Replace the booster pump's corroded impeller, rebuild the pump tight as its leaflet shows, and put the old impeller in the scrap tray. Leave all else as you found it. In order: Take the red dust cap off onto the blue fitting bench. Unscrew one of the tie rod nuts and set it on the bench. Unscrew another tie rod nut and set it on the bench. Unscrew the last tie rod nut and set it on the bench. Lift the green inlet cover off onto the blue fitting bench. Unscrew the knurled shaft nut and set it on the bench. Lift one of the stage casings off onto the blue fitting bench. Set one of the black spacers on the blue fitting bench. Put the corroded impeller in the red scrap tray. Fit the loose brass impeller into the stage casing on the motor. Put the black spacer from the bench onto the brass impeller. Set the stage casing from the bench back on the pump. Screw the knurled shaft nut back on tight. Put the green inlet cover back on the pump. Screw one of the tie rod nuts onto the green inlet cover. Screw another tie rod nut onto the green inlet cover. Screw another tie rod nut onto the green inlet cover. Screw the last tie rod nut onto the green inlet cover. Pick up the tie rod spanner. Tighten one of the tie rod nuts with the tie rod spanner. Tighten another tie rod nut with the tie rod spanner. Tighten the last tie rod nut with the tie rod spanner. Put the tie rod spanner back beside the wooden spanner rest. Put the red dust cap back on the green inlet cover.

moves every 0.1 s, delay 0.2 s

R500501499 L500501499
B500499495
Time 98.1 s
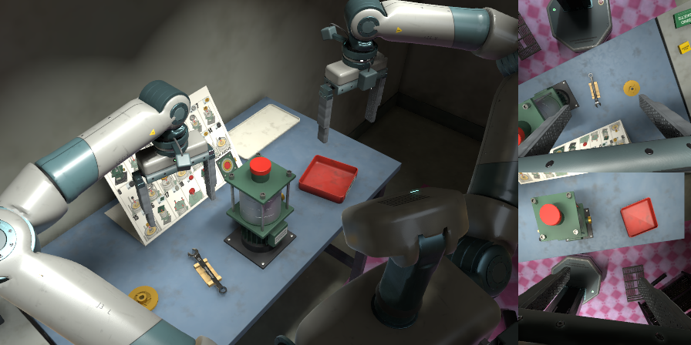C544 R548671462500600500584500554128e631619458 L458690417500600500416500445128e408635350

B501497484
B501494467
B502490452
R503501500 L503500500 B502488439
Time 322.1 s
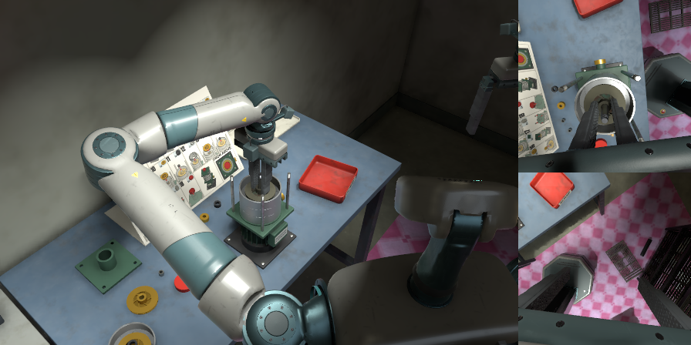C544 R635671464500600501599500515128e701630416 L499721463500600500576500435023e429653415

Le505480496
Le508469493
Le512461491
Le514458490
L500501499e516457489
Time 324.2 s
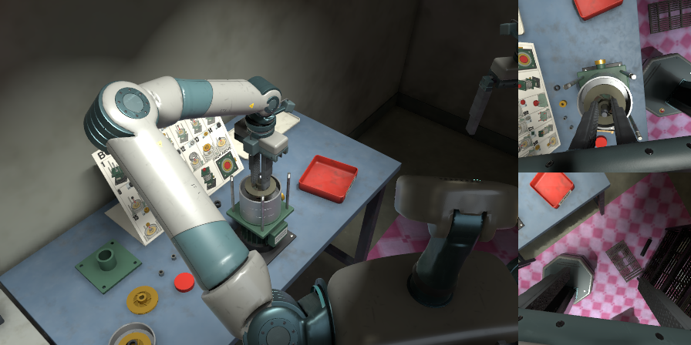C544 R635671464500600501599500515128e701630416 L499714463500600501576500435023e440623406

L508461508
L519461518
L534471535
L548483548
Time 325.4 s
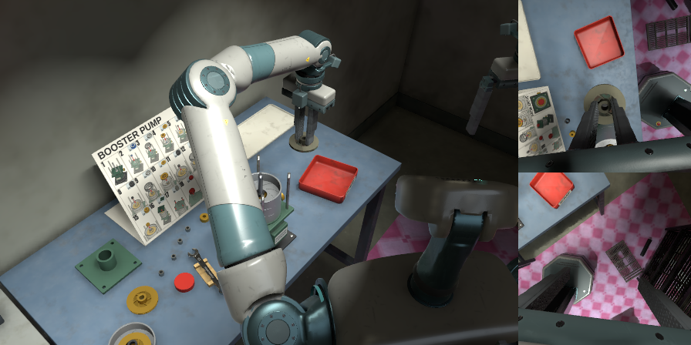C544 R635671464500600501599500515128e701630416 L531710497500600499576500435023e477629434

L535573538e545554535
L535574537e546558532
L534575537e548562528
L533576535e550565524
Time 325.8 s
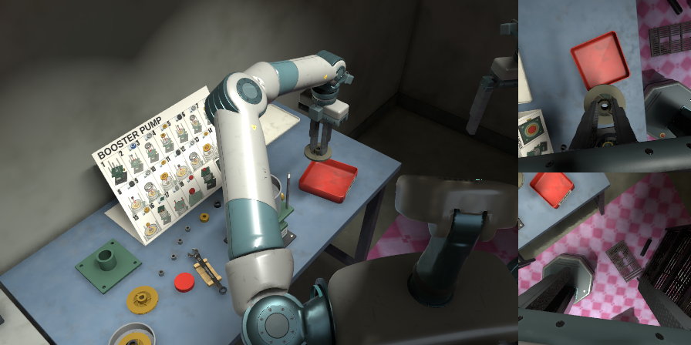C544 R635671464500600501599500515128e701630416 L544734511500600499576500435023e490645446

L528578530
L521579523
L513572514
L506560507
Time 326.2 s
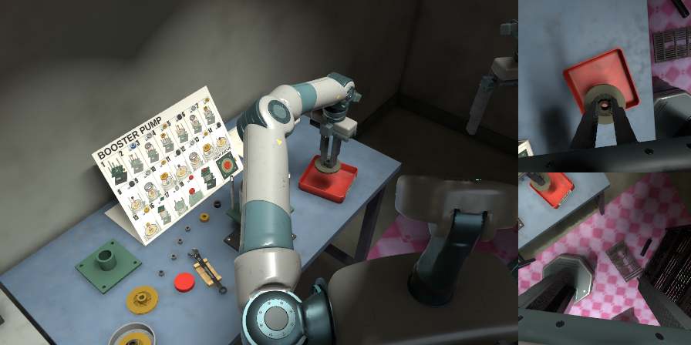C544 R636671464500600501599500515128e701630416 L552754519500600499576500435023e505665452

L501540503
L499522501
hold
hold
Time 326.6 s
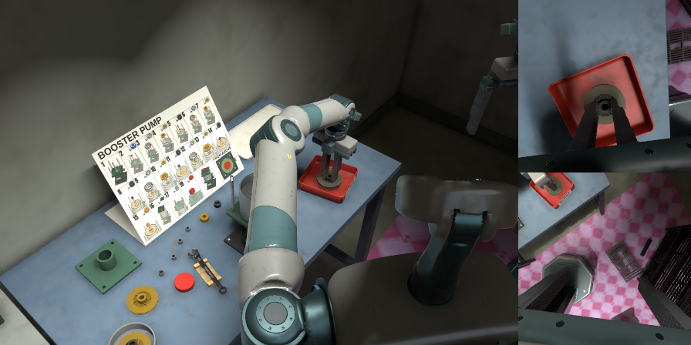C544 R635671464500600501599500515128e701630416 L554769521500600500576500435023e509676454

hold
hold
L499501499500500500514
hold
hold
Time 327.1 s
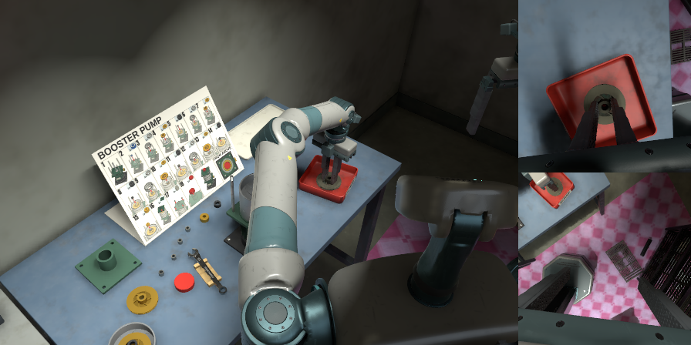C544 R635671464500600501599500515128e701630416 L554770521500600501576500435023e509676454

hold
hold
hold
L498486498
L493472497
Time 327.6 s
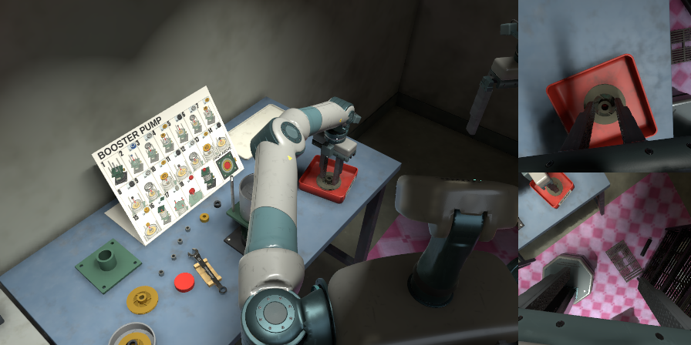C544 R635671464500600501599500515128e701630416 L554770521500600500576500435037e509676454

L478457495
L460451491
L443449488e444452488
L433450485e438452484
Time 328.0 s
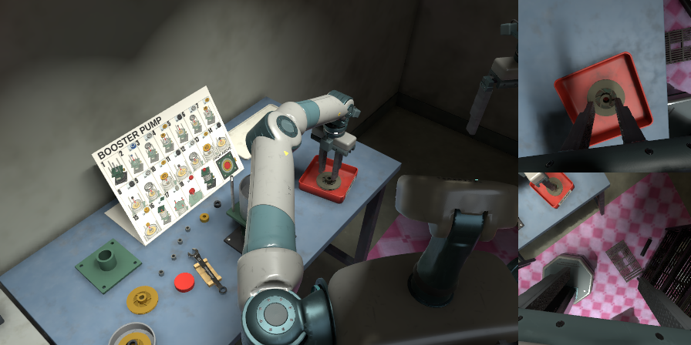C544 R636671464500600501599500515128e701630416 L549760520500600501576501435037e503668453

L428451484
L426453483
L425454482
L424455481
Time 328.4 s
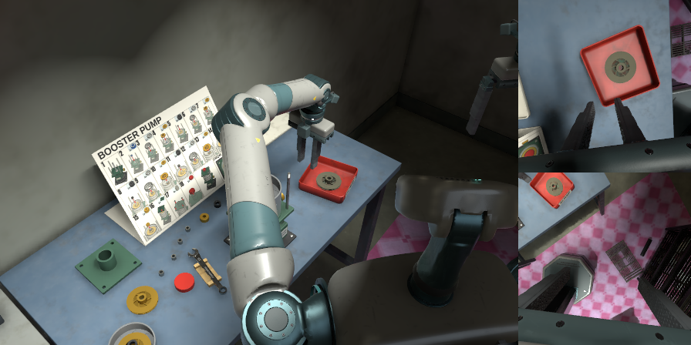C544 R635671464500600501599500515128e701630416 L529745516500600501576501435037e484654448

L424458478
L424462474e441474464
L424469467e440476460
L424476461e435486457
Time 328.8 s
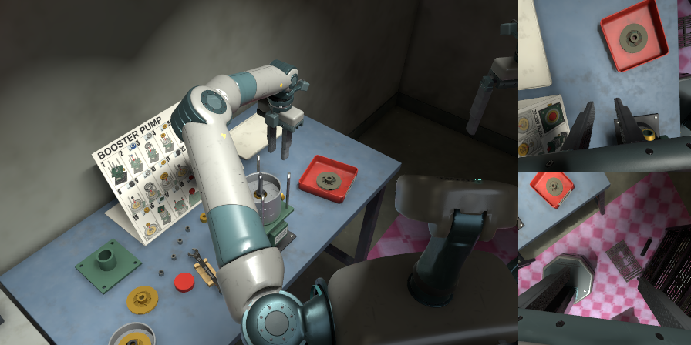C544 R635671464500600501599500515128e701630416 L504731510500600501576501435037e465645438

L426484454e431495453
L427490449
L429495446
L431499444e436510443
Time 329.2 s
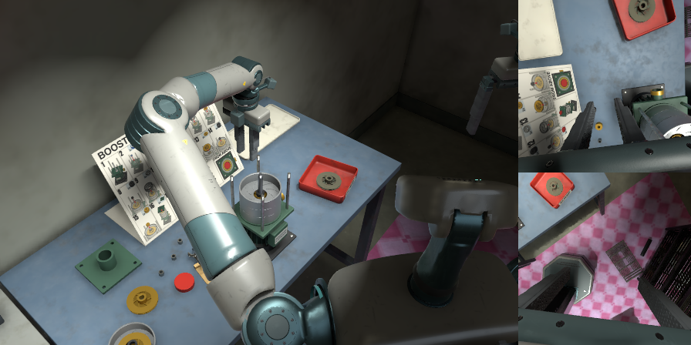C544 R635671464500600500599500515128e701630416 L481725496500600501576501435037e444641424

L432501442e437517440
L433503441
L435506439
L439511437e449527433
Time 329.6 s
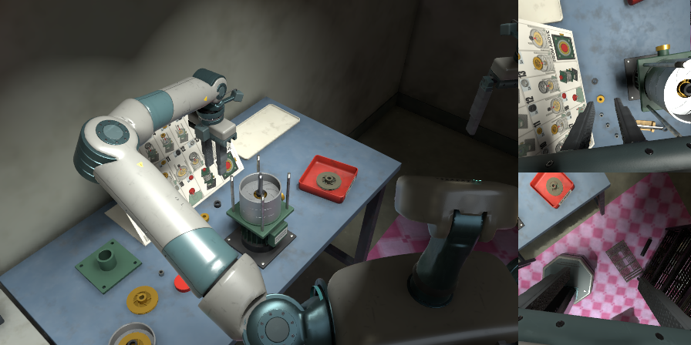C544 R635671464500600500599500515128e701630416 L461725479500600501576501435037e425645406

L444518433e452536432
L450525431
L456532429
L462537429
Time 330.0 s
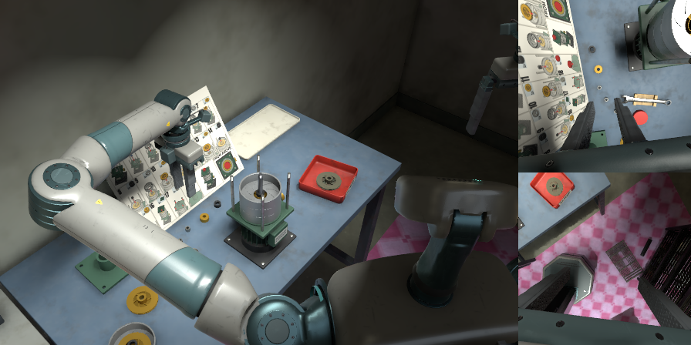C544 R635671464500600500599500515128e701630416 L446729462500600501576500435037e409655385

L467540428e473550428
L469542428
L471544427
L471545428
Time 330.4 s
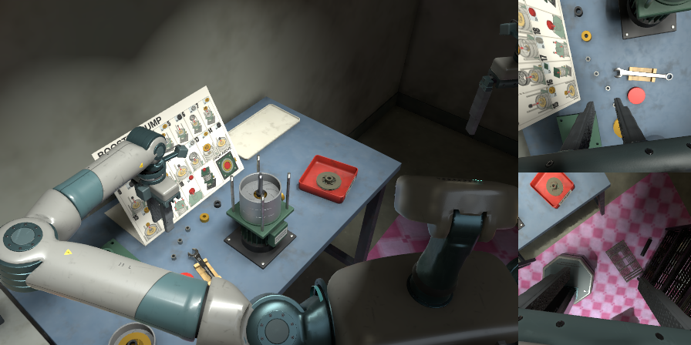C544 R635671464500600500599500515128e701630416 L435741441500600501576500435037e400669363

L473547431
L476549437
L482549452
L489546469
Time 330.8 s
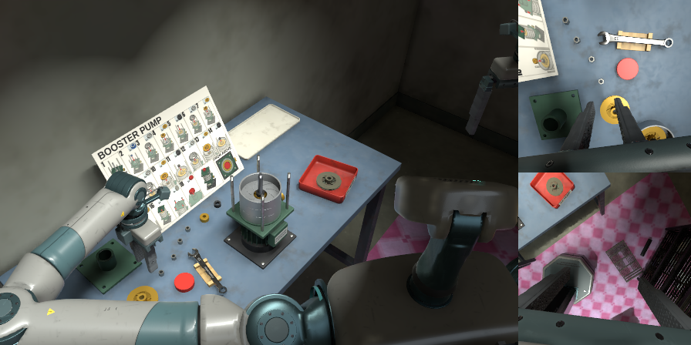C544 R635671464500600501599500515128e701630416 L425756418500600501576500435037e398684340

L495533484
L498520493
hold
hold
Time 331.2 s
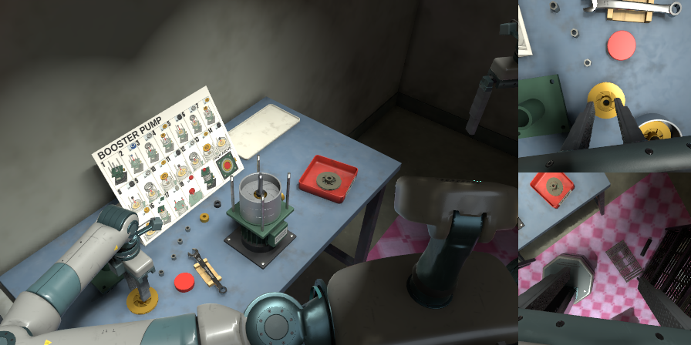C544 R635671464500600501599500515128e701630416 L423766413500600500576500435037e399689332

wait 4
L501500500
hold
hold
L502500499
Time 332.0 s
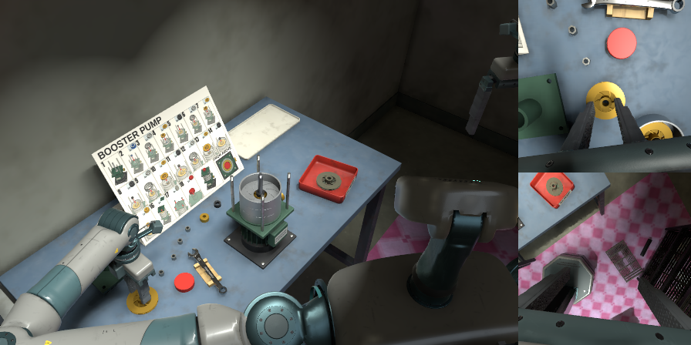C544 R635671464500600501599500515128e701630416 L423766413500600500576500435037e399689332

L503501499
L503506499
L502511499
L501512499
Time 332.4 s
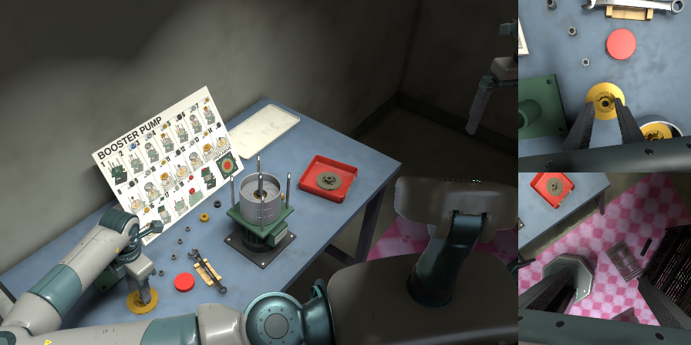C544 R635671464500600501599500515128e701630416 L424767413500600500576500435037e399689332

L500511499
hold
L500505499
hold
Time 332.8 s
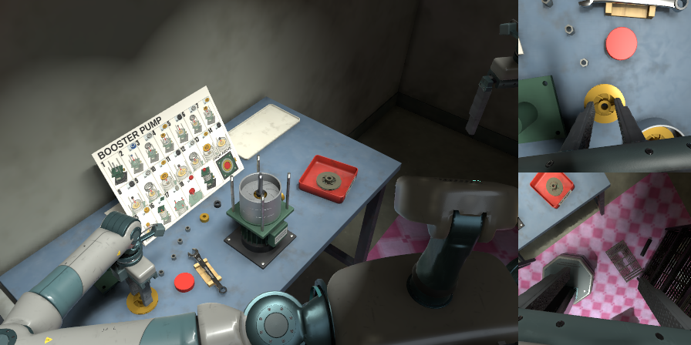C544 R635671464500600501599500515128e701630416 L424770413500600500576500435037e399689333

hold
hold
L501500499500500500463
hold
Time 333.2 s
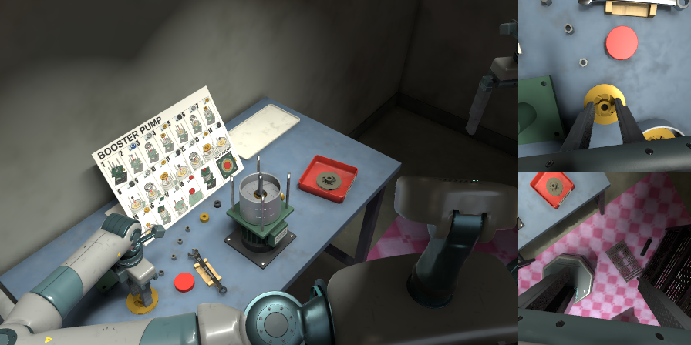C544 R635671464500600501599500515128e701630416 L424770413500600500576500435037e399689333

hold
L500500500
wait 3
L503485500
L507469501
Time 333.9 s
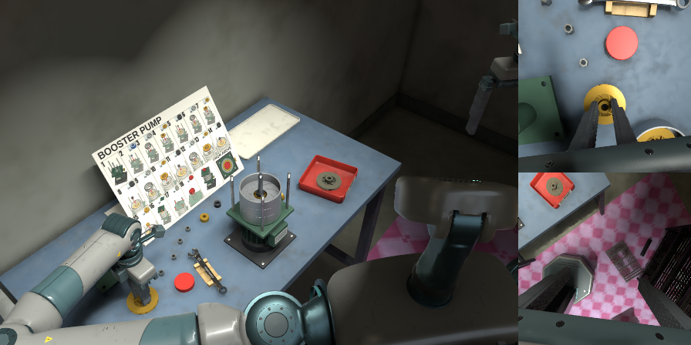C544 R635671464500600501599500515128e701630416 L424770413500600500576500435023e399689333

L519451507
L533441512
L545436517
L552435520
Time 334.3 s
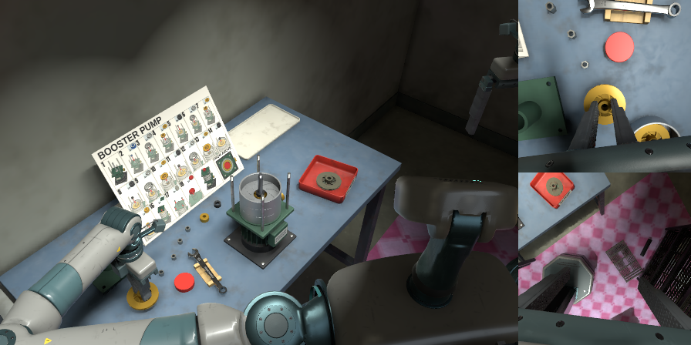C544 R635671464500600501599500515128e701630416 L428759414500600501576500435023e398687335

L555436521
L557436521
L557436521
L558436521e512450559
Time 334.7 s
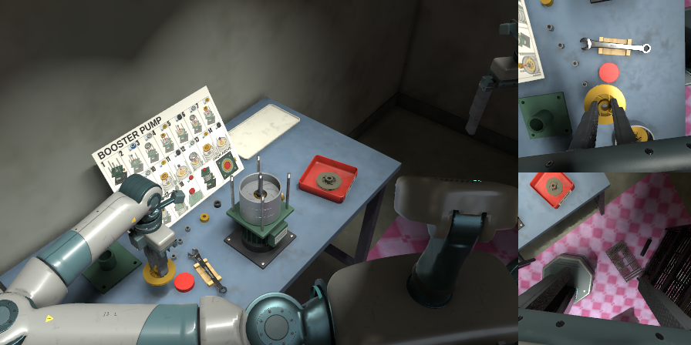C544 R635671464500600501599500515128e700630416 L441742420500600500576500435023e398678350

L558436521e517445558
L558436522
L558436523
L558437525
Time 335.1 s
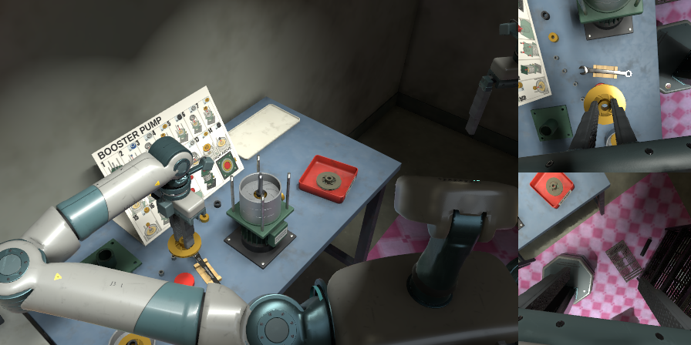C544 R635671464500600501599500515128e701630416 L458723427500600500576500435023e402662367

L558441529
L559447535e542447555
L558458545e547453557
L557470554e550461559
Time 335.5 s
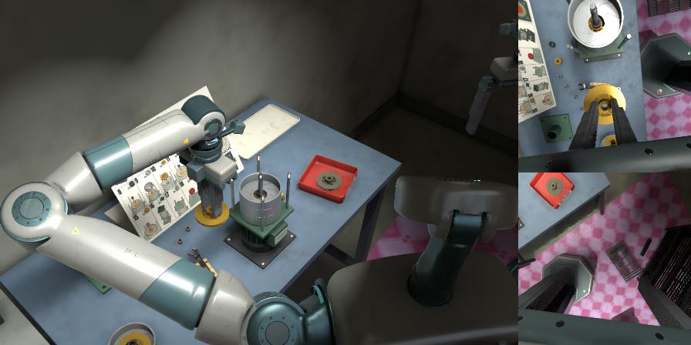C544 R635671464500600501599500515128e701630416 L476704435500600500576500435023e412646384

L552485562e551473560
L547500563
L535516550
L522528534
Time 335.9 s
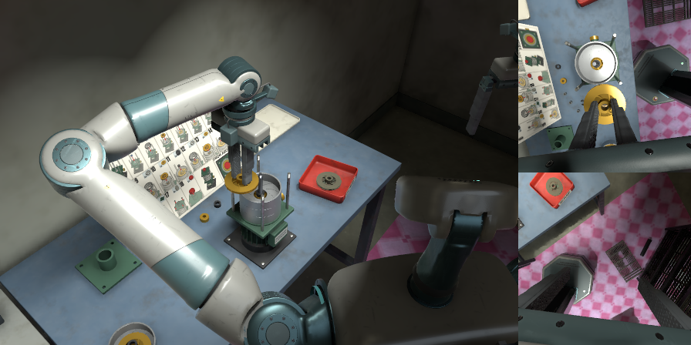C544 R635671464500600501599500515128e701630416 L494695454500600499576500435023e427636403

L511526517
hold
hold
hold
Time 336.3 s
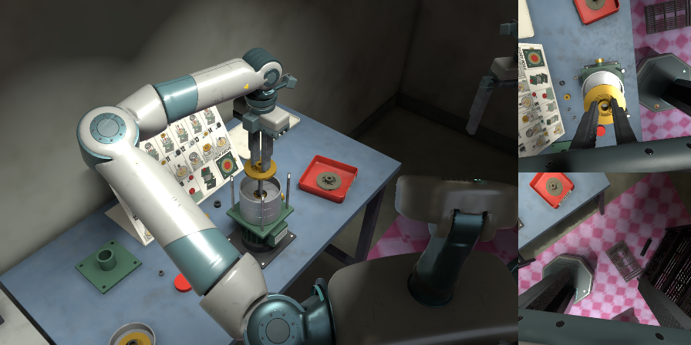C544 R635671464500600501599500515128e701630416 L500702463500600500576500435023e433638411

hold
L499501499
hold
hold
hold
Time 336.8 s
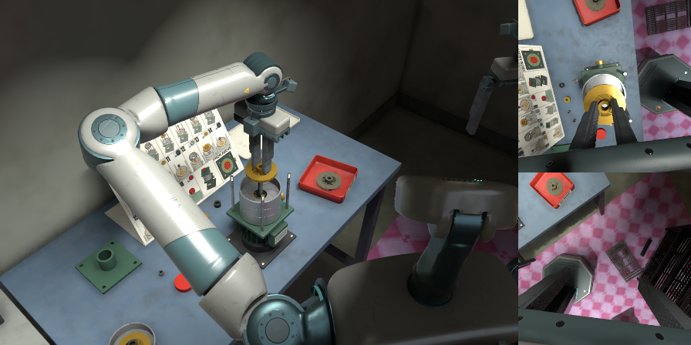C544 R635671464500600501599500515128e701630416 L499702463500600500576500435023e432638411

L499501498
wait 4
L499500500
L499501501
L499506501
L500512501
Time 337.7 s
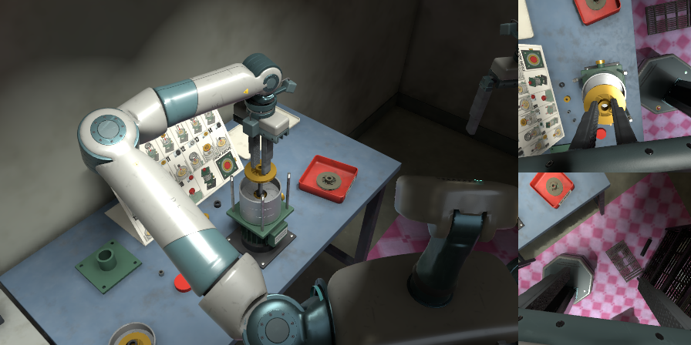C544 R635671464500600501599500515128e701630416 L499703463500600500576500435023e432639411

L500517500
L500520499
L500521499
L500522499e498507503
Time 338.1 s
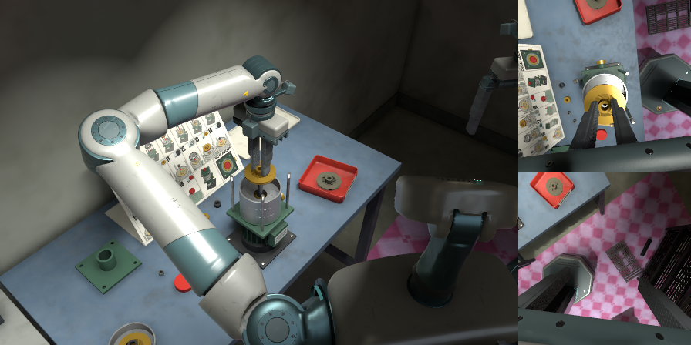C544 R635671464500600501599500515128e701630416 L499706463500600500576500435023e432641412

L500529499e498510504
L500533499e497513505
L500531499e497513505
L500525499
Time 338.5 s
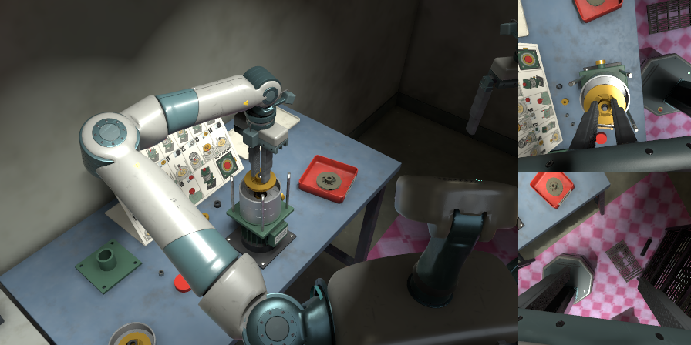C544 R635671464500600501599500515128e701630416 L499713463500600500576500435023e431644413

L499517499
L500510499
hold
hold
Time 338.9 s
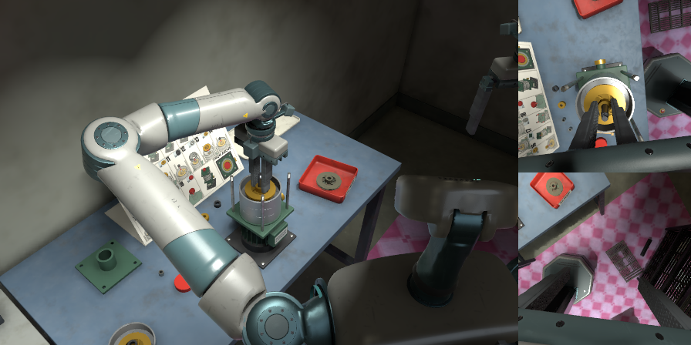C544 R635671464500600501599500515128e701630416 L499721463500600500576500435023e430647414

hold
L500502499500500500514
hold
hold
hold
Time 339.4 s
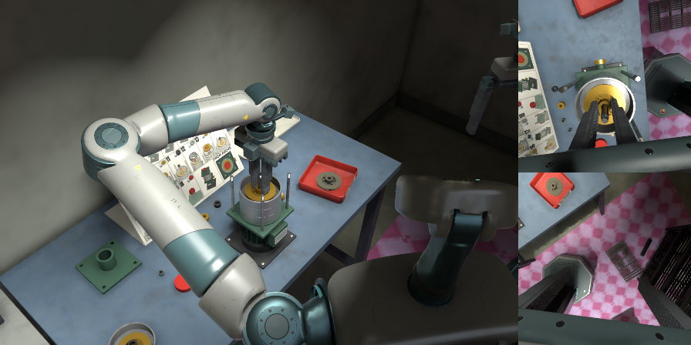C544 R635671464500600501599500515128e701630416 L499721463500600500576500435037e430647414

hold
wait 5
L500489499
L500478499
L500468499
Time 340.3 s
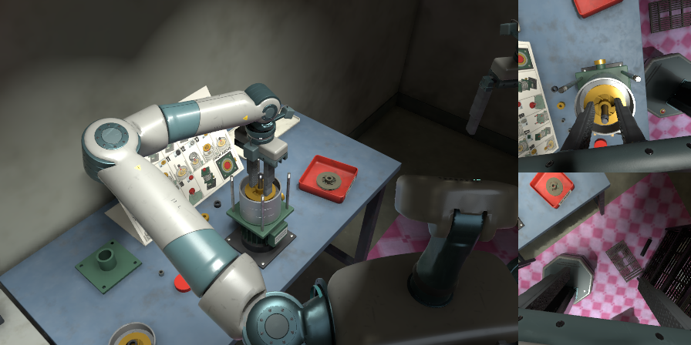C544 R635671464500600501599500515128e701630416 L499721463500600500576500435037e430647414

L500464499
L499461500
L496461503e505481493
L483465516
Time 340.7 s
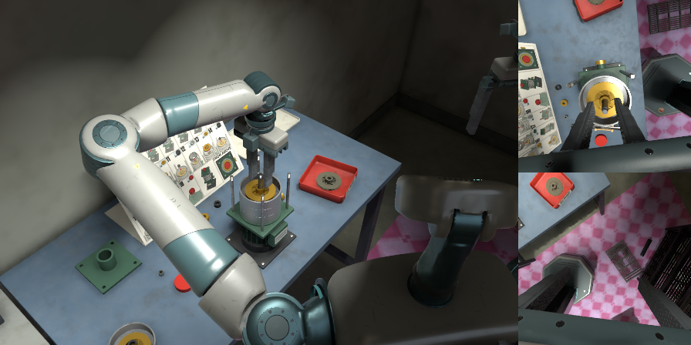C544 R635671464500600501599500515128e701630416 L499709463500600500576500435037e431643412

L468472530
L453483545
L445495553
L445516552
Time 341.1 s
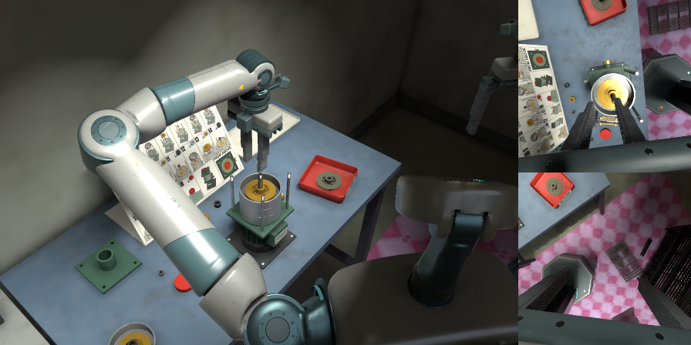C544 R635671464500600501599500515128e701630416 L490701473501600500576500435037e431640411

L451538546e497525511
L461559536
L469573528501500501497
L477581522
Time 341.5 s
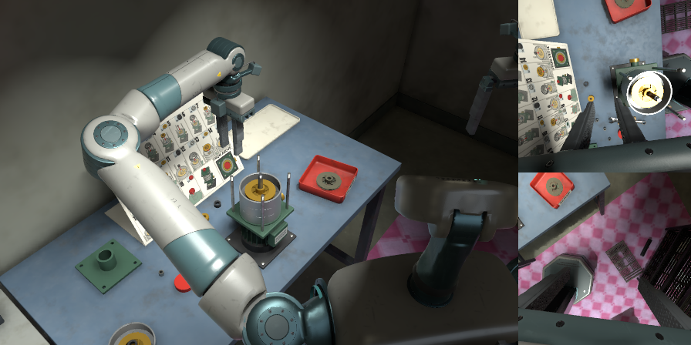C544 R635671464500600501599500515128e701630416 L476711486501600499576499435036e431647414

L481586517
L484587515e496541511
L485587513e498540511
L487585513
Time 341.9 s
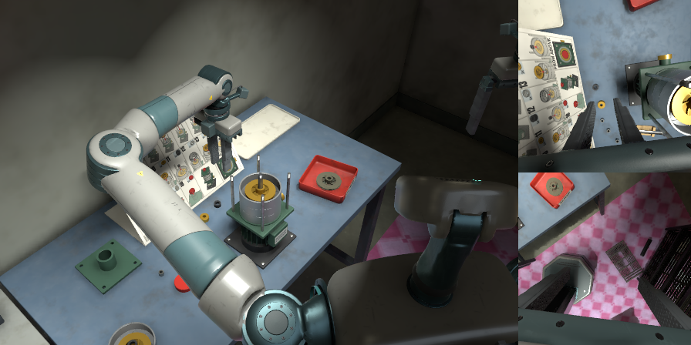C544 R635671464500600501599500515128e701630416 L470733492500600499576499435034e429660418

L489583511
L492573508
L495560504
L497539501
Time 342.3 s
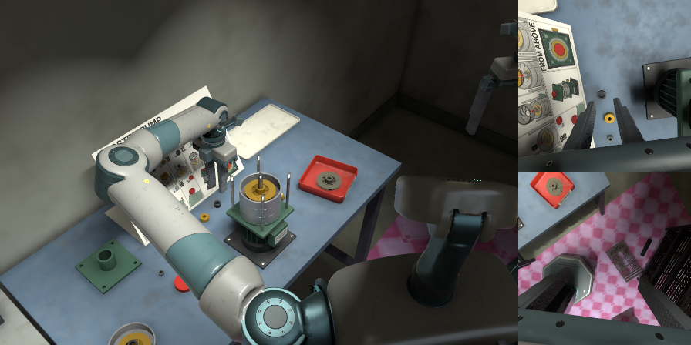C544 R635671464500600501599500515128e701630416 L467760496500600499576500435034e429672422

L499522500
hold
hold
hold
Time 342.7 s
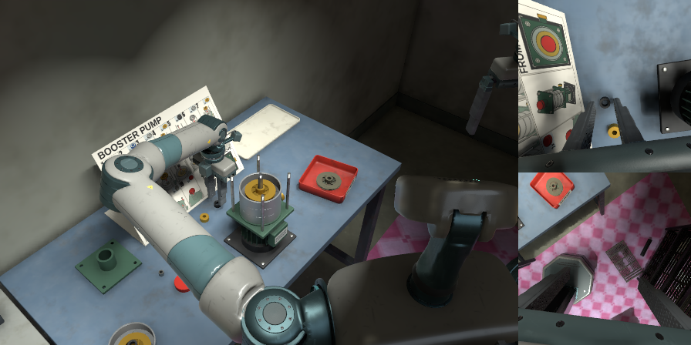C544 R635671464500600501599500515128e701630416 L466767496500600500576500435034e430677423

hold
L500506498
L500512497
L500514497
L500513498
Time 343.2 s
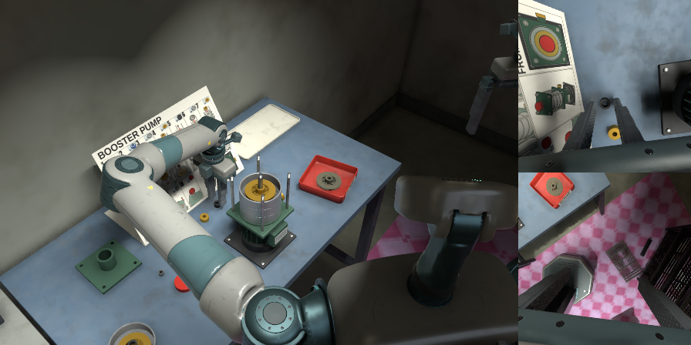C544 R635671464500600501599500515128e701630416 L466769496500600500576500435034e430678423

hold
L500506499
hold
hold
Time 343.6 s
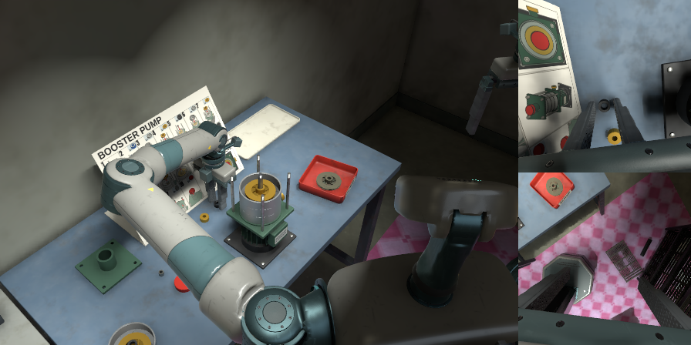C544 R635671464500600501599500515128e701630416 L466772496500600500576500435034e430679423

hold
L500500499500500500466
hold
hold
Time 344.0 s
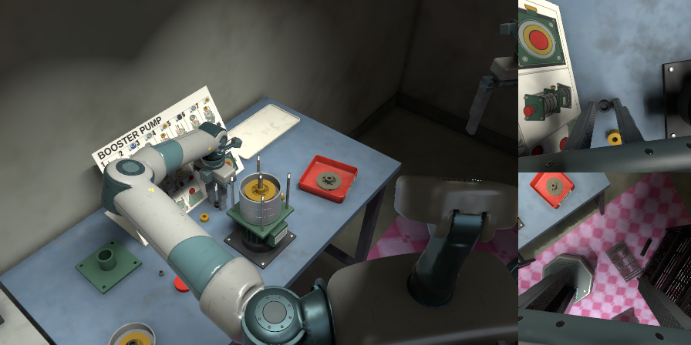C544 R635671464500600501599500515128e701630416 L466772495500600500576500435020e430679423

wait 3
L500487499
L500471497e497482495
L500450493e493471489
L500436487e491464485
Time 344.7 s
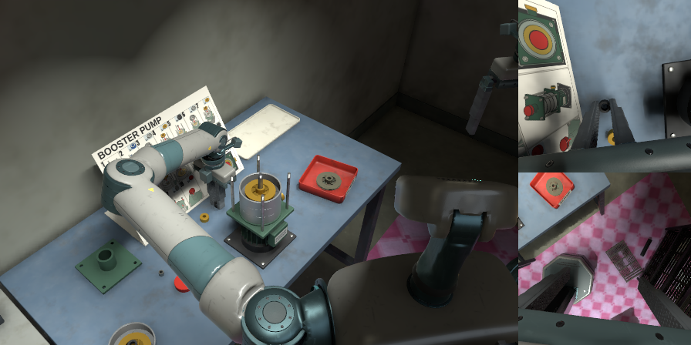C544 R635671464500600501599500515128e701630416 L466770495500600500576500435020e429678423

L501426482e490461482
L501422479e490461480
L501421477e491461479
L501421476e493461479
